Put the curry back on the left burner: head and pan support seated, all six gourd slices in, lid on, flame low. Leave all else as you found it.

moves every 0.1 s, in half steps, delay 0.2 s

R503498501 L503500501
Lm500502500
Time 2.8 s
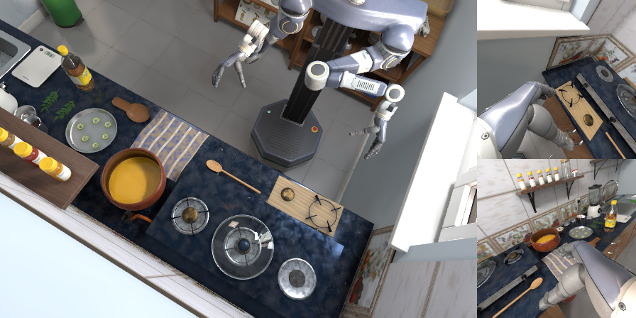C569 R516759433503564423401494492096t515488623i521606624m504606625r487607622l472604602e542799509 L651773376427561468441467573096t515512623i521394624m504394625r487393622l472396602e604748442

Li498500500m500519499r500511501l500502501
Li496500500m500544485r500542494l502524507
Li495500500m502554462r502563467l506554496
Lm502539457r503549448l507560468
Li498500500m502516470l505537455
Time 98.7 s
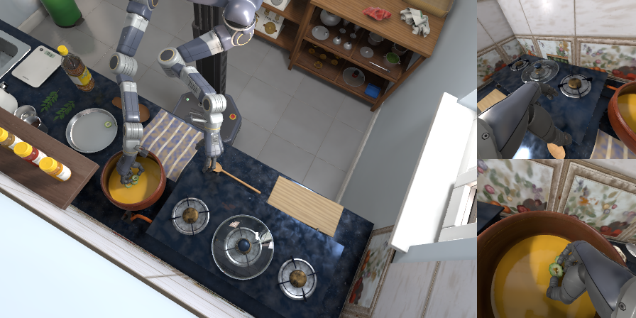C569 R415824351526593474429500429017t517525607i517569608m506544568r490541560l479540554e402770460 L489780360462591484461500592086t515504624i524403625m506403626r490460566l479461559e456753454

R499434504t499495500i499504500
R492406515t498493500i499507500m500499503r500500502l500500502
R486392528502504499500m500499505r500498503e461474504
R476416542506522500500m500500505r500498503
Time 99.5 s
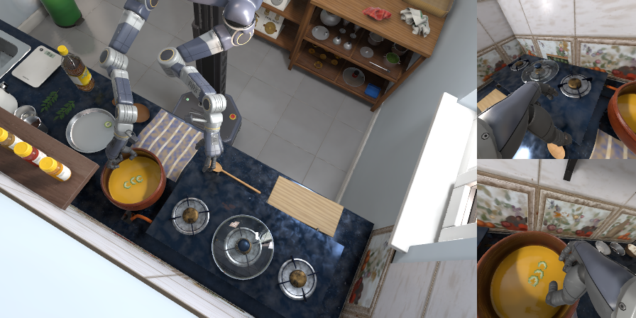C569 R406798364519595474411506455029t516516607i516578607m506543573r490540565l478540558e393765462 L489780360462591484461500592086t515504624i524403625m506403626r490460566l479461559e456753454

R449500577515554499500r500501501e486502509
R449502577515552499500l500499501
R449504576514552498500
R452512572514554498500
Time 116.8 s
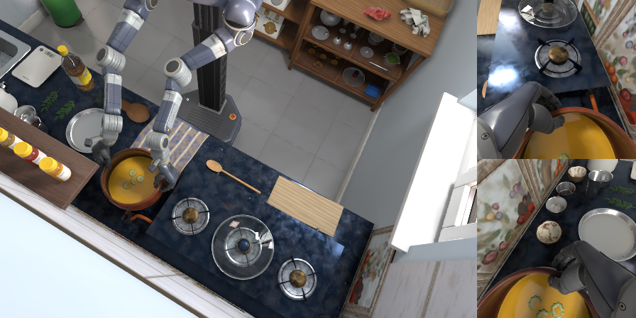C569 R386811360514577438416543533016t515530625i521562625m504561626r488563622l472562609e392762461 L444811337447577464416458533012t515466625i521443626m504436626r488434621l472438609e463755443

Ri500495500m500500499l500495500 Lt501492497i499506498m500505498l500506500
Ri500495500l500495500 Lt503475489i498514493m500509497r500503499
Ri500495500l500495500 Lt506460479i498521488m500513495r500505499
Ri500495500m499500500 Lt507457475i499523487m500514494
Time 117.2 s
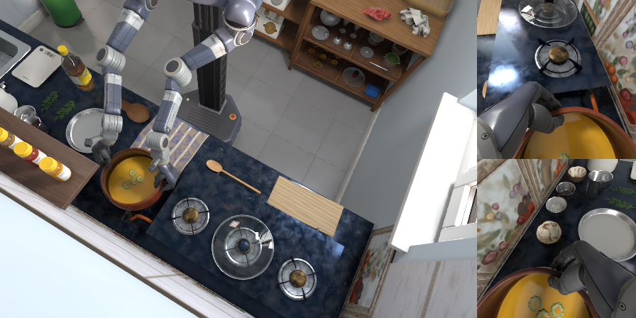C569 R386811360514577438416543533015t515529624i521556625m504562625r488563621l472555609e392762461 L444811337448577464415458533008t514464624i520446625m504437625r488435621l472445609e463755443

Rt500501500m499500500r500501500l500499500 Lt507458476i499522489r500505499
Rt500509498i500497498m500498499r500499500l500502500 Li499521489
Ri500497498m501497499r500499500l500501500 Lm501515494
Rt501509498m501496499 Lt508459476r501506498
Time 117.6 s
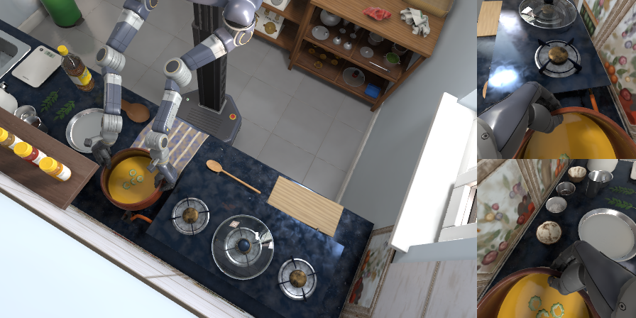C569 R386811360514577438416543533012t515530624i521553625m503562625r488563621l472554609e392762461 L444811337449578464415459533007t514463624i520446625m504437625r487435621l472445609e463755443

Rt501509498i500497499m500495499
Rt501509498
Rt501510497i499496499m500494498r500498499
Rt501511497
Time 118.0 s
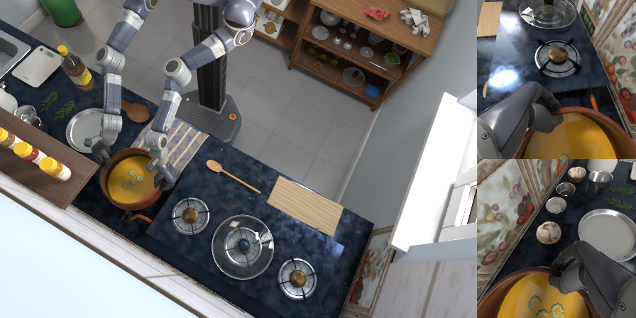C569 R385811360514577438416542533010t515532624i521552625m504562626r488564622l472554609e392762461 L444811338449578463415460533007t514464624i520446625m505438625r488435621l472445609e463755443

Rt501512496i500495498
Rt502513496m500493498
Rt502514495i500494497m500493497
Rt502515495m500492497
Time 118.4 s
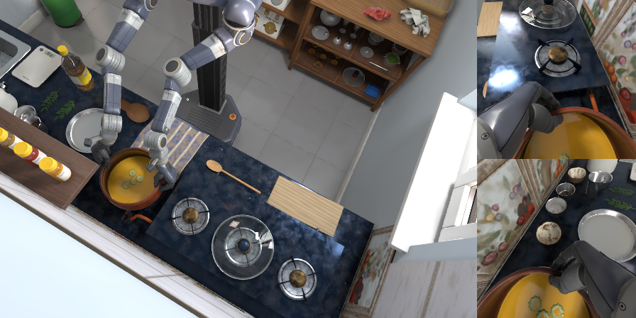C569 R385811360514577438416542533009t515533624i521552625m504562626r488563621l472554609e392762461 L443811338449578463415460533007t514464624i520446625m505438625r488436621l472445609e463755443

Rt502516495r500498499
Rt502517495i499494498 L506500500
Rt502518494i499493498m500491497
Rt503519493i499492497m500491496
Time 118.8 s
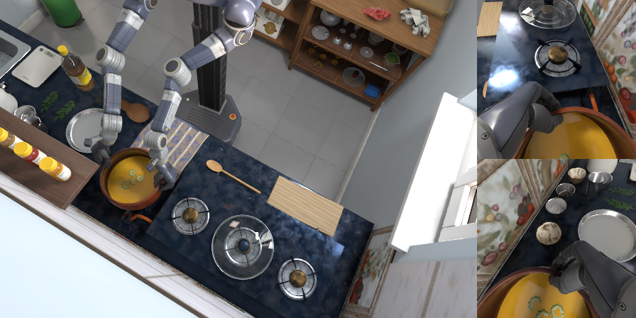C569 R385811360514577438415542533009t515533624i521551624m504562626r488563621l472554609e392761461 L443811338449578463415460533007t514464624i520446625m505438625r488436621l472445609e463755443

Rt503520493m500490496
Rt503521492i499491496
Rt503522491
Rt504523491i499491496m501489495r500498500
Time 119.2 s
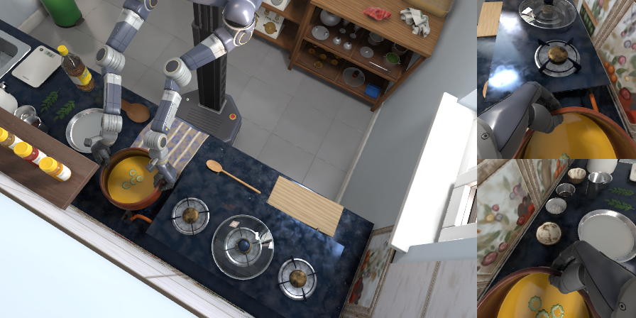C569 R385810360513577438415542533008t515533624i521551624m504562626r487563621l472554609e392761461 L443811338449578463415460533007t514464624i520447625m505438625r488436621l472445609e463755443

Rt504524490i499490495
Rt504525490m501488495r501497499 Lt509459476i499520490r500505499
Rt504526489i499489495
hold
